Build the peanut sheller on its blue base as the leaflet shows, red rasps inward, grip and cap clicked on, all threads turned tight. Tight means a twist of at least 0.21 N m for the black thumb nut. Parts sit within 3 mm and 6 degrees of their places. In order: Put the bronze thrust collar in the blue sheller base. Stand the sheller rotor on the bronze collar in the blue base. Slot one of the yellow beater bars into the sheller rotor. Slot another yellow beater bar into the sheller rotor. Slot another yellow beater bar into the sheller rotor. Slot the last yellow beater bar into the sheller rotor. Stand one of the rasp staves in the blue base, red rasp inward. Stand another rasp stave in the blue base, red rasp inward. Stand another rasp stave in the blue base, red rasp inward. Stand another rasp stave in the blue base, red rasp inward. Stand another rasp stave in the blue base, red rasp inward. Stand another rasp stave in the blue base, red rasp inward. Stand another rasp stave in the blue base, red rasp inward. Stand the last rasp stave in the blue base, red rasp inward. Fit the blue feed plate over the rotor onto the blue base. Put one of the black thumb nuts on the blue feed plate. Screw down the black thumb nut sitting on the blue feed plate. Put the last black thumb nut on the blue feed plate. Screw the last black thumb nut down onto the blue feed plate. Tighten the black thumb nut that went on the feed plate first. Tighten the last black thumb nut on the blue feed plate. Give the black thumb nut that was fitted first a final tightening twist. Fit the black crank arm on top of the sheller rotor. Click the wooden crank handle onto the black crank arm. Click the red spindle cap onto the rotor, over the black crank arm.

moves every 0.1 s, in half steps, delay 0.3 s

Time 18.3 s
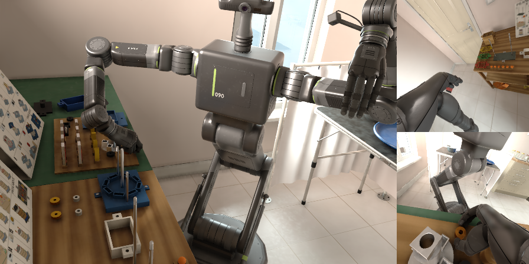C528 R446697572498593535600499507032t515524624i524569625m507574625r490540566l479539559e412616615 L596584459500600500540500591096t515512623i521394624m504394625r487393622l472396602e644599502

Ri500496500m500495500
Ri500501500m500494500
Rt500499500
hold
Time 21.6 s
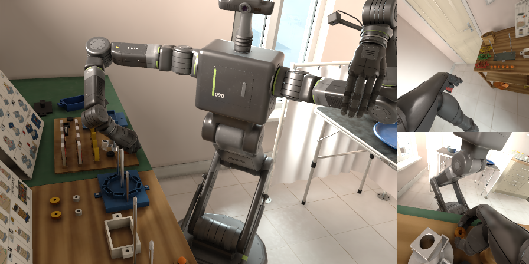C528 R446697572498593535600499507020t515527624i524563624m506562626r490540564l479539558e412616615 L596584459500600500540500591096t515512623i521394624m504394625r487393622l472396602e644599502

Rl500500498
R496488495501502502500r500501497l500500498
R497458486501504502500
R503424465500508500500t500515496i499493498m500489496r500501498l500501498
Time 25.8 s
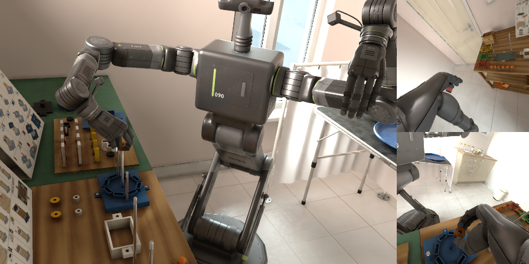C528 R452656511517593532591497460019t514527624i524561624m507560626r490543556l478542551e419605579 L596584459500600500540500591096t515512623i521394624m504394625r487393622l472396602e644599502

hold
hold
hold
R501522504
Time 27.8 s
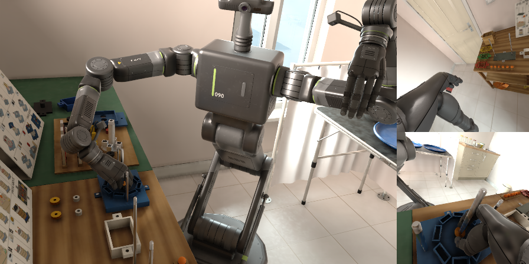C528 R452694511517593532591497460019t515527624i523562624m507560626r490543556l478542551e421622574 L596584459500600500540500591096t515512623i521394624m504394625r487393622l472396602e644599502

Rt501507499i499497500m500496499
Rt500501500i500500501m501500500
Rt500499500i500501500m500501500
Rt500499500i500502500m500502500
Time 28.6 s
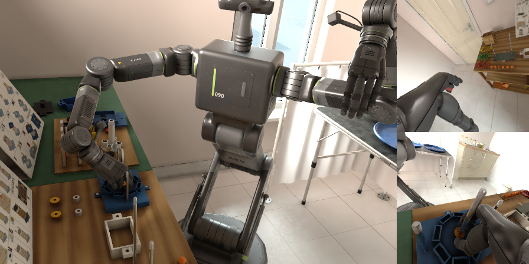C528 R452694511517593532591497460023t515524624i523563625m507562626r490543556l478542551e421622574 L596584459500600500540500591096t515512623i521394624m504394625r487393622l472396602e644599502

Rt500500501i500504501m499511499r500498506l501498506
Rt500502500i500502501m500502500r500499504l501499503
Rl500500503
Ri500501500r500500502l500500502
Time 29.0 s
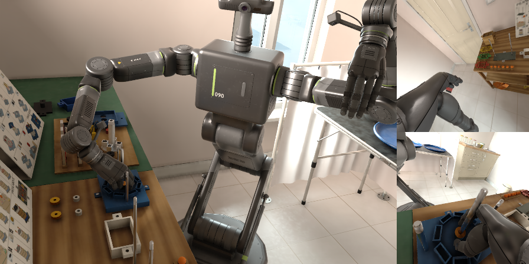C528 R452694511517593532591497460034t515521624i523569625m506570625r490542558l478541553e421622574 L596584459500600500540500591096t515512623i521394624m504394625r487393622l472396602e644599502

Rr500500502
R501498502r500500502
R501480502r500500502l501500501
R501450502l501500501
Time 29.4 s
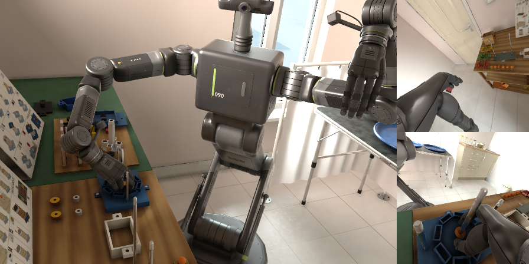C528 R452694511517593532591497460034t515523624i523571626m507572625r490541562l478540557e421623574 L596584459500600500540500591096t515512623i521394624m504394625r487393622l472396602e644599502

R500412500m500499500e491456511
R501382502r500499501l500499501e491442511
R501366502e494438513
R501366502e498440511
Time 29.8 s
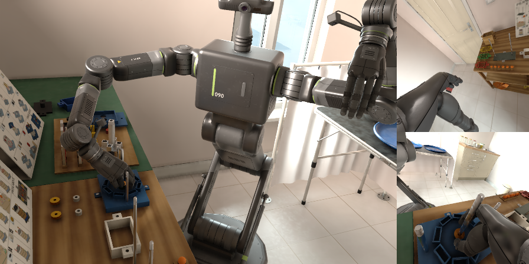C528 R452690511517593532591497460034t515523624i523571625m507572625r490541565l479540559e420621575 L595584459500600500540500591096t515512623i521394624m504394625r487393622l472396602e644599502

R499386509
R494412521498504501500
R483440550495514504500t500496500i500504500m500504500
R469460589489526506500
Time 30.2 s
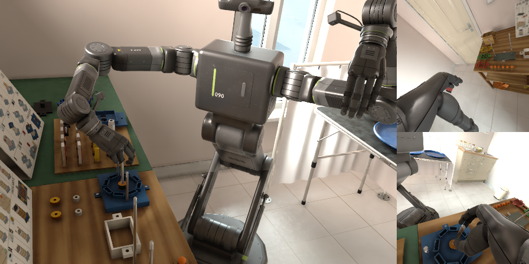C528 R452665511517594531591497460034t515523624i523571625m506571625r490540566l478539560e419609578 L596584459500600500540500591096t515512623i521394624m504394625r487393622l472396602e644599502

R459476622486534509500t500496500m500504500e466500674
R457490635485538511500
R458500637486540513500
R458508637486540513500
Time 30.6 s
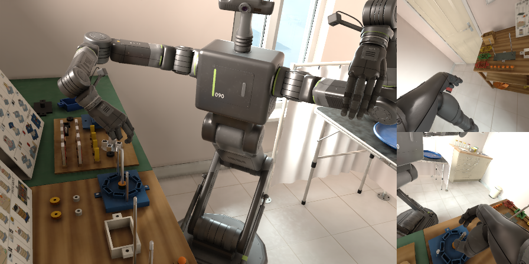C528 R449651520517595526587498451039t515520624i523574625m507574625r490540566l478539560e415604594 L596585458500600500540500591096t515512623i521394624m504394625r487393622l472396602e644599502

R457514635488540515500
R458522632491540516500
R460530625491538516500e587588646
R463540616492534515500e599584625
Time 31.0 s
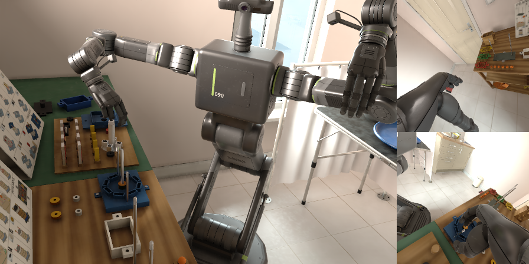C528 R440651547513599511571499429042t515518624i523575625m507575625r490540566l478539560e415612633 L595584459500600500540500591096t515512623i521394624m504394625r487393622l472396602e644599502

R470548592496528512500
R481548557499516509500
R490542527501508504500
R496524506
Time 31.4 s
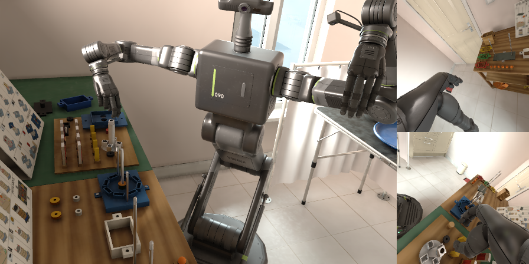C528 R432658573504600501549499413042t515518624i523575625m507576625r490540566l478539560e432629664 L596584459500600500540500591096t515512623i521394624m504394625r487393622l472396602e644600502

R497510499
R499504498
R500502500
hold
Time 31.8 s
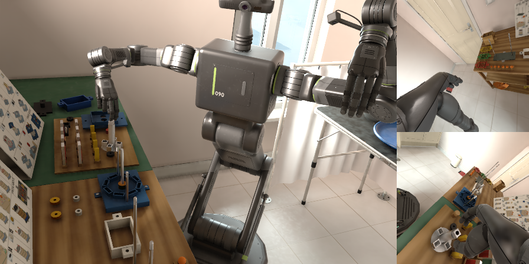C528 R429665581500600500542500409042t515518624i523575625m507576625r490540566l478539560e441634672 L596584459500600500540500591096t515512623i521394624m504394625r487393622l472396602e645599503

hold
hold
hold
hold
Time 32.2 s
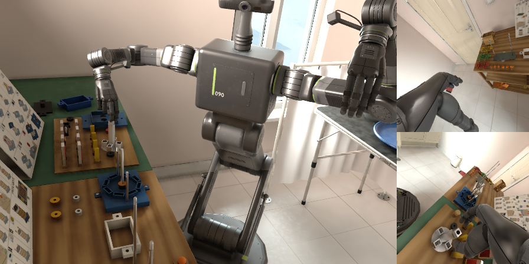C528 R429666581500600500542500409042t515518624i523575625m507576625r490540566l478539560e441634672 L596584459500600500540500591096t515512623i521394624m504394625r487393622l472396602e645599502

R498500494
hold
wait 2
R501516497
R503532495500498500500
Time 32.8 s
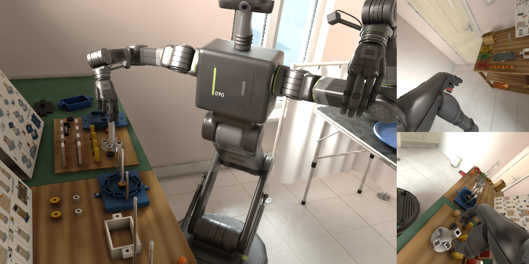C528 R429666580500600500542500409042t515518624i523575625m507576625r490540566l478539560e441633671 L596584459500600500540500591096t515512623i521394624m504394625r487393622l472396602e645599502

R501538497e503504501
R499534498e506510504
R499526498
R499518498
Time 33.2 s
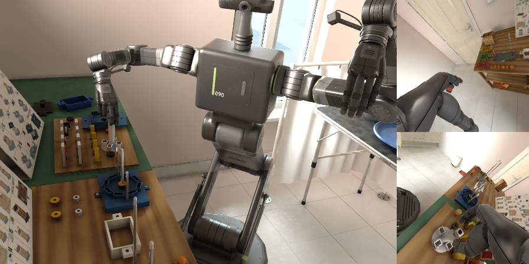C528 R429671580500600500543500410042t515518624i523575625m507576625r490540566l478539560e441633672 L596584459500600500540500591096t515512623i521394624m504394625r487393622l472396602e645599502

hold
hold
hold
Rt500505500i500495500m500495500
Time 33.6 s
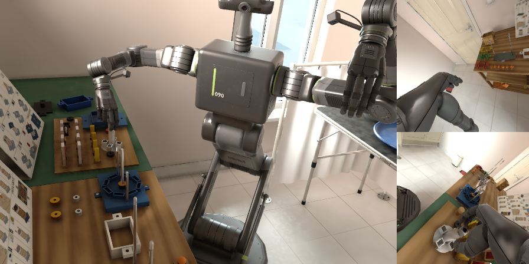C528 R429676580500600500543500410042t515518624i523575625m507576625r490540566l478539560e442634672 L596584459500600500540500591096t515512623i521394624m504394625r487393622l472396602e644599502

hold
Rt500505500i500495500m500495500
Rt500504500i500495500m500495500
Rt500503500i500495500m500495500
Rt500503500i500495500m500495500
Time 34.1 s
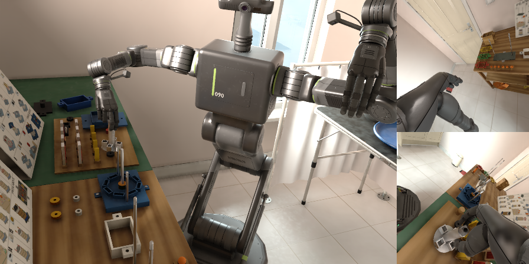C528 R429676580500600500543500410034t515522624i523571625m507571625r490540566l478539560e442634672 L596584459500600500540500591096t515512623i521394624m504394625r487393622l472396602e644599502

Rt500503500i500495500m500495500
Rt500503500i500495500m500495500
Rt500504500i500495500m500495500
Rt500504500i500499500m500499500
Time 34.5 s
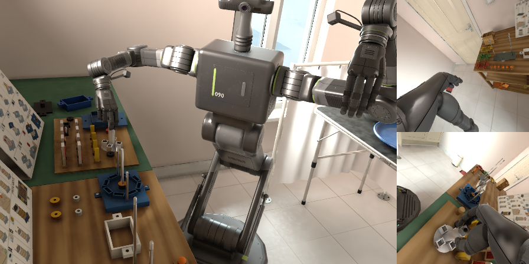C528 R429676580500600500543500410025t515526624i523565625m506566625r490540566l478539560e442634672 L596584459500600500540500591096t515512623i521394624m504394625r487393622l472396602e644599502

R499500498t500504499i500497499m500497499
Rt501516495i499491497m499492496r500501498l501501498
Rt503526490i498486495m499486493r500500497
Rt503529488i497485494m499485493l501501497
Rt503529488i497485494m499485493r500500497
Rr500500497l501500498
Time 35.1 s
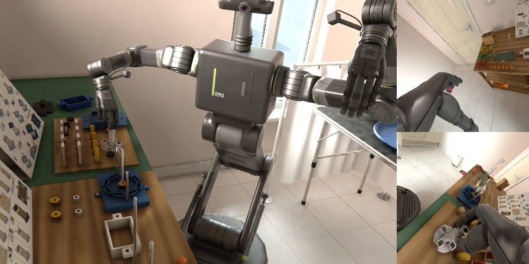C528 R429676580500600500543500410019t515529624i524562625m506562625r490540565l478539559e442634672 L596584459500600500540500591096t515512623i521394624m504394625r487393622l472396602e644599502

Rt503528489l500500498
Ri498484494r500500497l500500498
hold
R501494497m501486494r500501497l500501498
